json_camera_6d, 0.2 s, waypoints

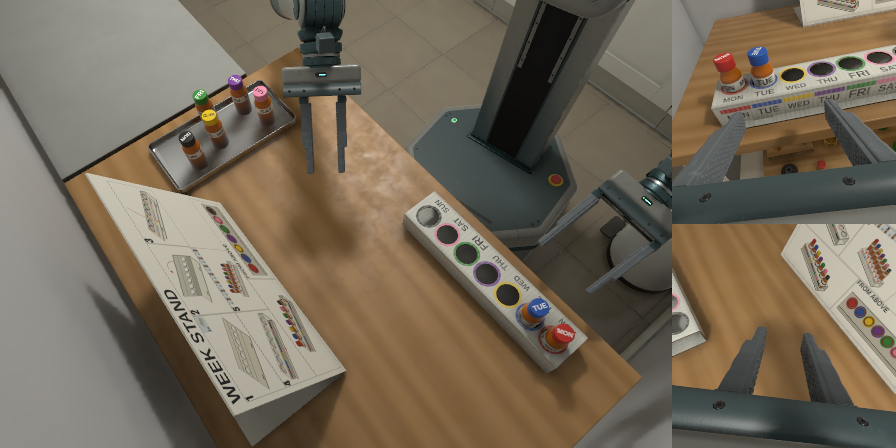R -17 -102 829, 4 96 26, -100 3 5, 42. L 397 68 806, -72 66 20, -56 -73 40, 96. Base. Camera 835, -5 -45 -89
{"right": {"position": [-0.017, -0.102, 0.829], "rotation": [-0.037, 0.264, -0.964, -0.999, 0.027, 0.046], "gripper": 0.042}, "left": {"position": [0.397, 0.068, 0.806], "rotation": [-0.411, -0.179, -0.894, -0.555, -0.728, 0.401], "gripper": 0.096}, "base": [0.000, 0.000, 0.000]}

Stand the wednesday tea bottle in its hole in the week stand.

{"right": {"position": [-0.079, -0.140, 0.852], "rotation": [-0.096, 0.264, -0.960, -0.995, -0.050, 0.086], "gripper": 0.042}, "left": {"position": [0.397, 0.068, 0.806], "rotation": [-0.412, -0.179, -0.893, -0.556, -0.727, 0.403], "gripper": 0.096}, "base": [0.000, 0.000, 0.000]}
